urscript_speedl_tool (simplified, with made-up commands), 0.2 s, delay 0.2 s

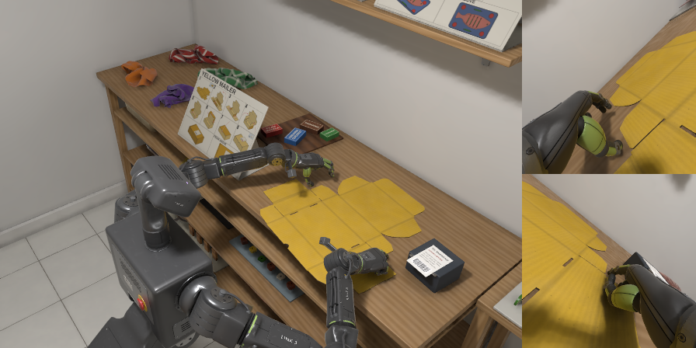R 348 1194 1049, 31 94 18, 81 -35 47, 0, tips 33 78 94, 29 109 123, 5 40 64, -10 37 59, -22 38 55. L 216 1153 1460, 38 92 12, -88 40 -25, 65, tips 15 -10 124, 23 -91 125, 6 -90 125, -10 -40 66, -21 -39 59. Base. Camera 2022, 0 61 79, 100 0 0

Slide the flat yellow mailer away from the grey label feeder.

right: speedl(in_tool([0.020, -0.047, -0.003, 0.00, 0.00, 0.00]), a=5)
right: rq_move(255)
right: set_thumb([0.000, 0.000, 0.000])
right: set_index([0.000, 0.000, 0.000])
right: set_middle([0.000, 0.000, 0.000])
right: set_ring([0.000, 0.000, 0.000])
right: set_little([0.000, 0.000, 0.000])
left: speedl(in_tool([-0.003, 0.062, -0.047, 0.00, 0.00, 0.00]), a=5)
left: rq_move(28)
left: set_thumb([0.000, 0.010, -0.003])
left: set_index([0.000, 0.000, 0.000])
left: set_middle([0.000, 0.000, 0.000])
left: set_ring([0.000, 0.000, 0.000])
left: set_little([0.000, 0.000, 0.000])
set_base([0.000, 0.000, 0.00])
